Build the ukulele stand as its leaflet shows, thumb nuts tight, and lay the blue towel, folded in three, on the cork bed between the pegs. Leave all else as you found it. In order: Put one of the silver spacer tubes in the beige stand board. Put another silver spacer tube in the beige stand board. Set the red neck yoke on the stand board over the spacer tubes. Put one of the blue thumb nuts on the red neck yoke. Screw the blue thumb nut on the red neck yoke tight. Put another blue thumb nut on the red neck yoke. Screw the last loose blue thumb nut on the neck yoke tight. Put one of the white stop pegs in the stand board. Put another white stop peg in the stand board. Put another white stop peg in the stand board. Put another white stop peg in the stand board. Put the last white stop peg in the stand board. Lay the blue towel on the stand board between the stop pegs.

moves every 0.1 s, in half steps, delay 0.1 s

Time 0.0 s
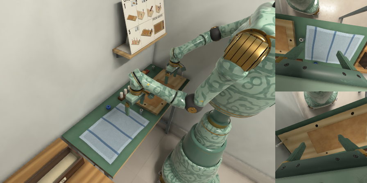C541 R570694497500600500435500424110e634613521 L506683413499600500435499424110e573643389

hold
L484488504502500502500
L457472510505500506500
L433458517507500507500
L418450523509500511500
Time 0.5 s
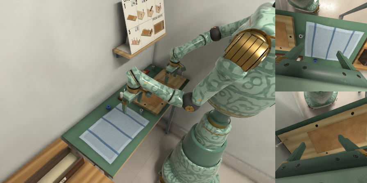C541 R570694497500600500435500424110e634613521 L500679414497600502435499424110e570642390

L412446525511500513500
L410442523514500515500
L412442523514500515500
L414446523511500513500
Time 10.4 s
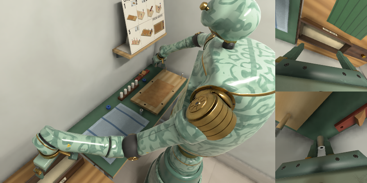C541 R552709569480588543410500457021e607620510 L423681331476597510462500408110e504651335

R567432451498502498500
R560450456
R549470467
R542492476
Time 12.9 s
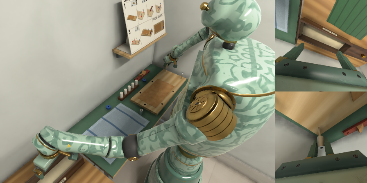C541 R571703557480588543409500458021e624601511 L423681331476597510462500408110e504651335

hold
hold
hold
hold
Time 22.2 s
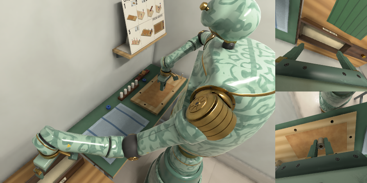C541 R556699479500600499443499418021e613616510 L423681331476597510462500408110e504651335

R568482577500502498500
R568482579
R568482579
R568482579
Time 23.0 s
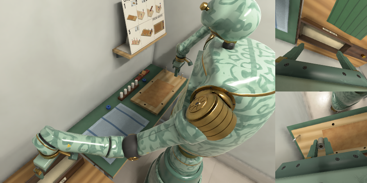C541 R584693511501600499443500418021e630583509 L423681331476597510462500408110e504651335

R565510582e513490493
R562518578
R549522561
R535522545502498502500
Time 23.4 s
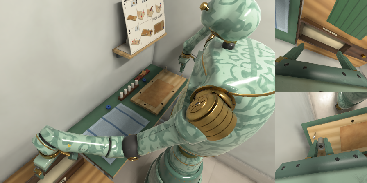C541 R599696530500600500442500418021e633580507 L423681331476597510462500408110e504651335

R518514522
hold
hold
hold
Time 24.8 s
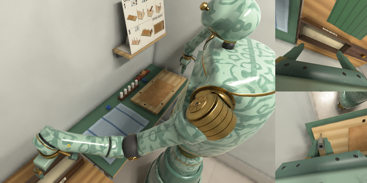C541 R602702534500600500443500418021e632585509 L423681331476597510462500408110e504651335

R502512500
R502512500
R500510500
R500510498
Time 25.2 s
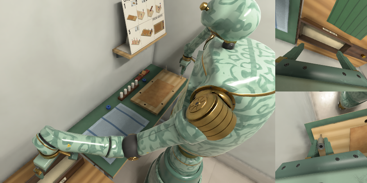C541 R602704534500600500443500418021e631587509 L423681331476597510462500408110e504651335

R500508498
R500500500
hold
hold
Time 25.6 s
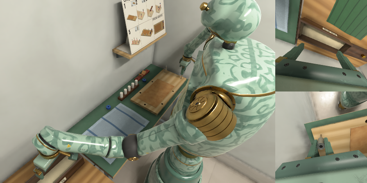C541 R602705534500600500443500418021e631587509 L423681331476597510462500408110e504651335

hold
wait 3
R498500500
hold
hold
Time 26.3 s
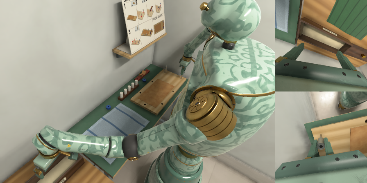C541 R602705534500600500443500418021e631587509 L423681331476597510462500408110e504651335

R502500498
R502502498
R502502498
R502502500
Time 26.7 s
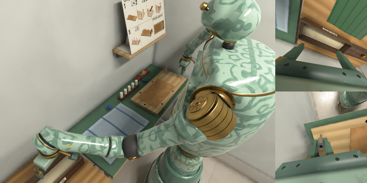C541 R602705534500600500443500418021e631588509 L423681331476597510462500408110e504651335

R500502500
hold
hold
R500502500
R500518500
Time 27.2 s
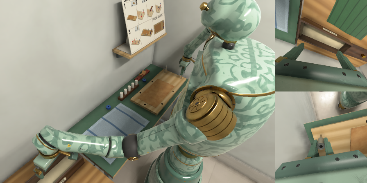C541 R602706534500600500443500418021e630588509 L423681331476597510462500408110e504651335

R502536500
R502544500
R502542500
R500530500
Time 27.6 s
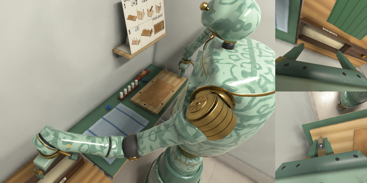C541 R602712534500600499443499418021e629594510 L423681331476597510462500408110e504651335

R500518500502500500517
R500508500
hold
hold
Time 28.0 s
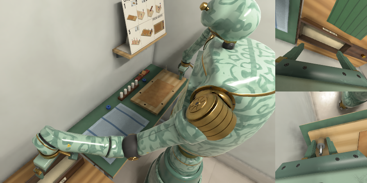C541 R602717534500600500443500418038e627598510 L423681331476597510462500408110e504651335

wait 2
R502466500
R502432502
R494418505502500504500
R485422508503500508500
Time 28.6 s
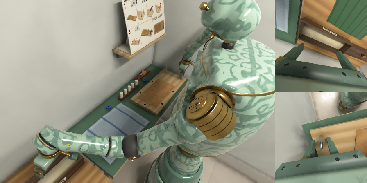C541 R602710534500600501443500418038e629592510 L423681331476597510462500408110e504651335

R469436509505500508500
R455452509505500508500
R437470511507502509500
R421484510507502513540
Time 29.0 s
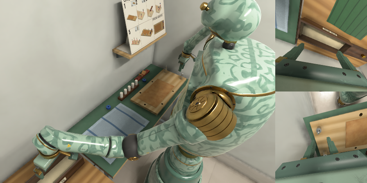C541 R597697536495600504443500418038e632582508 L423681331476597510462500408110e504651335

R404500508510500515540
R394510509512500517528
R390516507512500517500
R388520507512500517500
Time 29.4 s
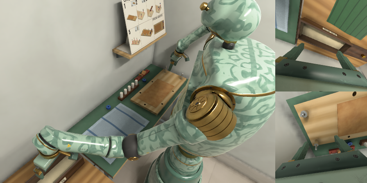C541 R577695538485598511442500418086e629588510 L423681331476597510462500408110e504651335

R386522506514502519500
R388524505514502519500
R388526507514500519500
R393528511512500517500
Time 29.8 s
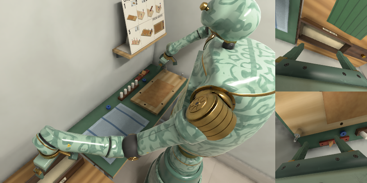C541 R553700540472594520441500419086e622602512 L423681331476597510462500408110e504651335

R397532515509500511500e433570495
R401536518
R419532518
R443528514
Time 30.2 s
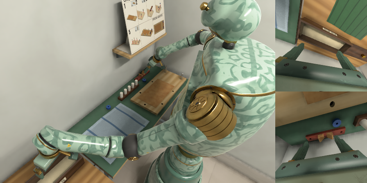C541 R530706543465590526441500419086e608617510 L423681331476597510462500408110e504651335

R473514509
R492504503
hold
hold
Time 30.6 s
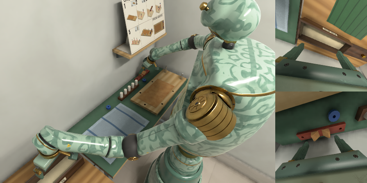C541 R522710545465590526441500419086e600623509 L423681331476597510462500408110e504651335

hold
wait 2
R502500500500500502500
hold
hold
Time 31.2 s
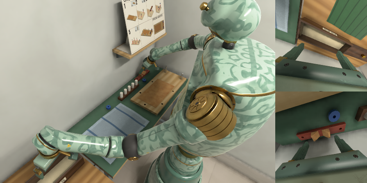C541 R523710545464590526441500419086e600623509 L423681331476597510462500408110e504651335

R500498500
hold
R498508500
R492524503500498500500
R492534503
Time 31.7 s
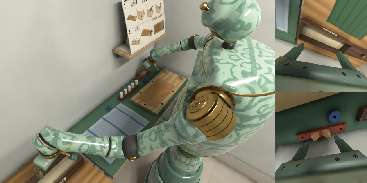C541 R522712545464590526442500419086e600624508 L423681331476597510462500408110e504651335

R494534503
R500526502
R502512500
hold
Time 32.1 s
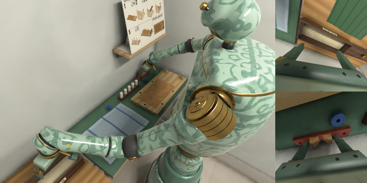C541 R521718545464590525442500418086e596628506 L423681331476597510462500408110e504651335

hold
R500498500500500500460
R500500500500500500460
R500500500500500500460
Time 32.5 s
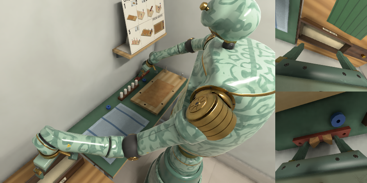C541 R521718545464590525442500418069e596628506 L423681331476597510462500408110e504651335

R500500500500500500490
R500500500500500500490
R500500500500500500490
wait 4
R504476500
R508454501502502500500
R522446498502512502500
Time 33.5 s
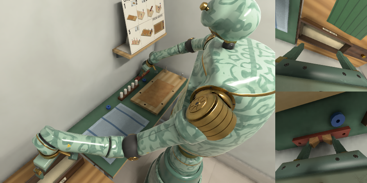C541 R521717545464590525442500419065e597627507 L423681331476597510462500408110e504651335

R535452492500524502500
R547460489500532502500
R551466487500536502500
R557472484500538500500
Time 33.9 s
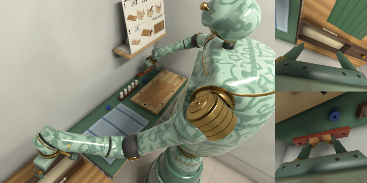C541 R528706544467589532430500428065e606620510 L423681331476597510462500408110e504651335

R558476482498538500500
R560476482498538500500
R561478484498538498500
R563478484498538498500
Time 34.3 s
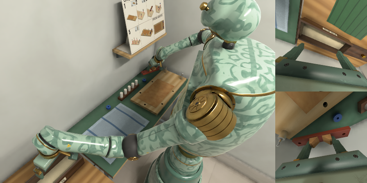C541 R540701541477589539413499450065e614613511 L423681331476597510462500408110e504651335

R563478484498538498500
R563478484498538498500
R563478485498538498500
R563478487498538498500
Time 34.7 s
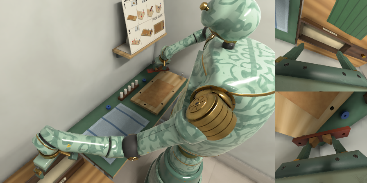C541 R553696537489590543403500476065e620606511 L423681331476597510462500408110e504651335

R561476490500538496500
R563476491500540496500
R566476495498540498500
R566478499498538498500
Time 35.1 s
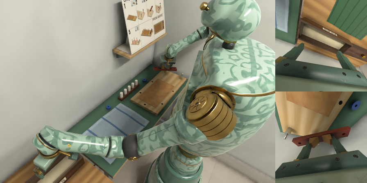C541 R567691535503590544400501504065e624598511 L423681331476597510462500408110e504651335

R563484506500536500500
R560492514502538500500
R555500523502536500500
R541514530500534500500
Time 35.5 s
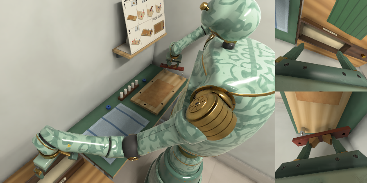C541 R579688536513590542404501528065e627591511 L423681331476597510462500408110e504651335

R530524537500534502500
R517528532502528502500
R508524523502520500500
R503512512502512500500
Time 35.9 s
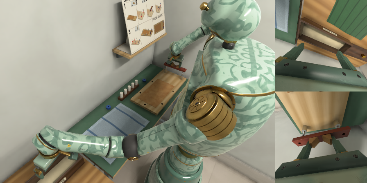C541 R587692543523590537415500553065e626593511 L423681331476597510462500408110e504651335

hold
R500498500
hold
R500500500
R500504500
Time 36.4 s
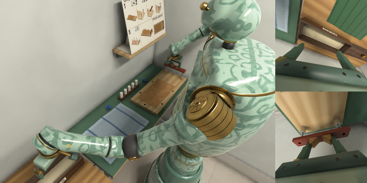C541 R587694545525590536418500558065e625596511 L423681331476597510462500408110e504651335

R502508502
R502510502498500502500
R502510500
R502510500
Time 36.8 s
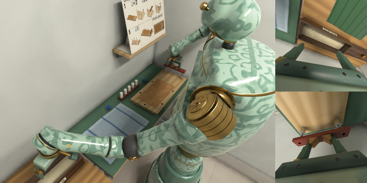C541 R588696545525590536418500558065e625597511 L423681331476597510462500408110e504651335

R502510500
R500510500
R500510498
R500510498
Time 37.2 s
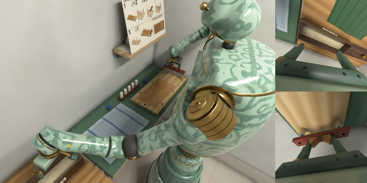C541 R588698545525590536418500558065e625598511 L423681331476597510462500408110e504651335

R500510500
R500510500
R502510500
R502508500
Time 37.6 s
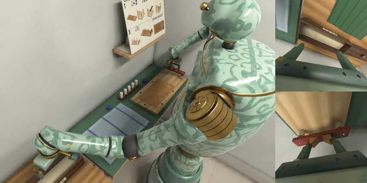C541 R588701545525590535418500558065e624600511 L423681331476597510462500408110e504651335

hold
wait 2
R500498498
R500500498
R500508500
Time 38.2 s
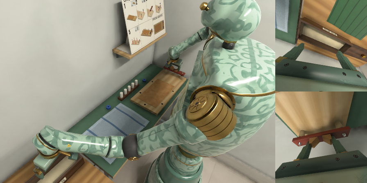C541 R588702545525590536418500558065e624601511 L423681331476597510462500408110e504651335

R500516500500500500519
R500512500
hold
hold
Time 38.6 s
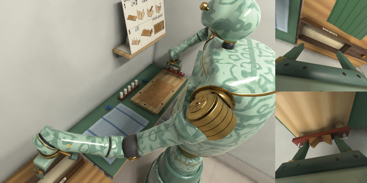C541 R588704545525590536418500558084e623603511 L423681331476597510462500408110e504651335

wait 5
R500498498
hold
hold
R500496500
R498476496500496500500
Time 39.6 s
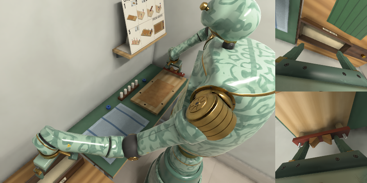C541 R587704545525590536418500558084e623603511 L423681331476597510462500408110e504651335

R491456491500492498500
R476456478498486498500
R458466464496480498500
R438476448494472499500
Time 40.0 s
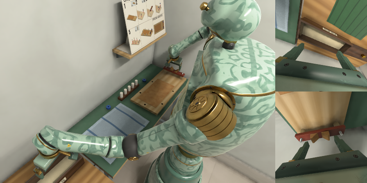C541 R585697543523590537415500553084e625598511 L423681331476597510462500408110e504651335

R423486438494466497500
R414494430494464497500
R412500429494464497500e464550502
R410506429494462499500e456552501
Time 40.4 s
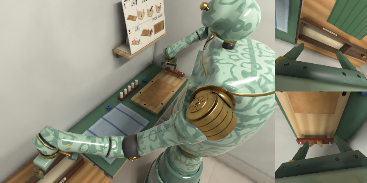C541 R572693532517591537406503535084e621603512 L423681331476597510462500408110e504651335

R410510429494462499500
R414512428494462499500
R414514428496462500466
R414514426496464500500
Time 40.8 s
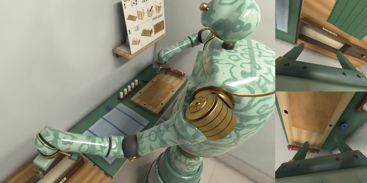C541 R550695515507593537400506503084e611615511 L423681331476597510462500408110e504651335

R414516424494464501500
R414516426494462501500
R414516424496462500500
R416514426496462500500
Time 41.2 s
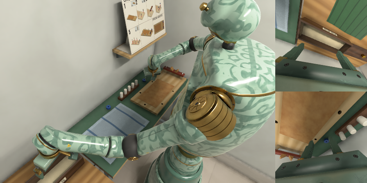C541 R534698501498594534402506479050e598627507 L423681331476597510462500408110e504651335

R418516422496462500500
R418516422496462500500
R418516424494462501500
R416516424494464501500e431520459
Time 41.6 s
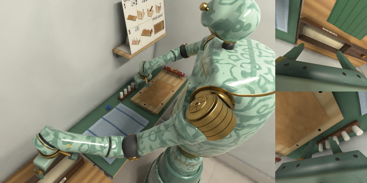C541 R513702483489595529414506449050e583636499 L423681331476597510462500408110e504651335

R416518424496464500500e429516453
R416520426496462500500e430514449
R414520428494462501500
R413520433494462501500
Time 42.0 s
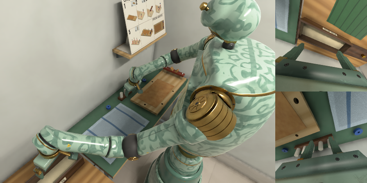C541 R495706467482596522431504427050e568641489 L423681331476597510462500408110e504651335

R409522435494462501500
R406524441494462501500
R408524449496466498500
R424522462496476500500
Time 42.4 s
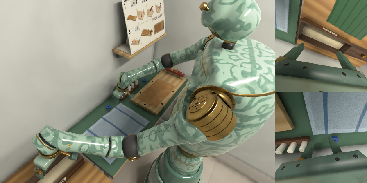C541 R476711453478597513454501411050e552641474 L423681331476597510462500408110e504651335

R441516476498486502500
R469508491
hold
hold
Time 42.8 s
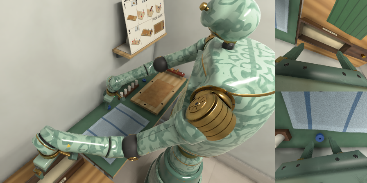C541 R463715446478597509466501406050e542638460 L423681331476597510462500408110e504651335

hold
hold
hold
R501514506
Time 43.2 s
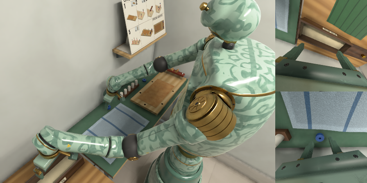C541 R463715447477597509466500406050e542638460 L423681331476597510462500408110e504651335

R499528510
R501530506
R500524500
R502514500
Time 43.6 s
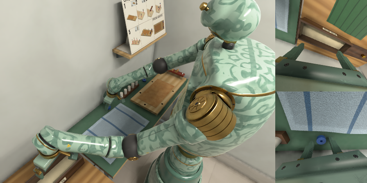C541 R463720448477597508466500406050e541638457 L423681331476597510462500408110e504651335

hold
hold
R500498500500500500460
R500498500500500500460
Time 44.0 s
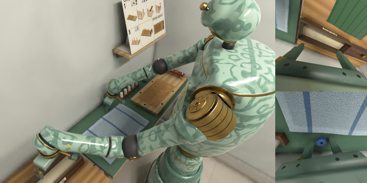C541 R463721448477597509466500406050e541639455 L423681331476597510462500408110e504651335

R500498500500500500461
hold
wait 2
R512490503
R529478509
